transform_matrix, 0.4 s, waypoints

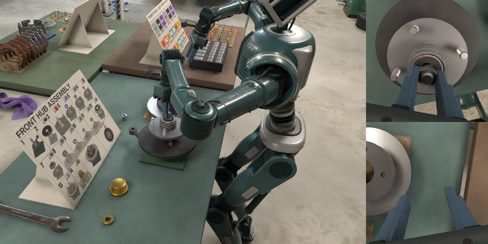R 393 -246 195, 31 12 -94, 35 -94 0, 48. L 365 227 185, 0 1 -100, -49 -87 -1, 23. Base. Camera 126 1195 845, 15 -81 -57, -97 -23 6
right matrix: 0.883 0.349 0.313 0.393 0.328 -0.937 0.121 -0.246 0.336 -0.004 -0.942 0.195; gripper: 0.048
left matrix: 0.873 -0.488 0.001 0.365 -0.488 -0.873 0.007 0.227 -0.002 -0.006 -1.000 0.185; gripper: 0.023
base: 0.000 0.000 0.000

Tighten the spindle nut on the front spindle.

left matrix: 0.108 -0.994 -0.003 0.365 -0.994 -0.108 0.003 0.227 -0.003 0.003 -1.000 0.185; gripper: 0.012
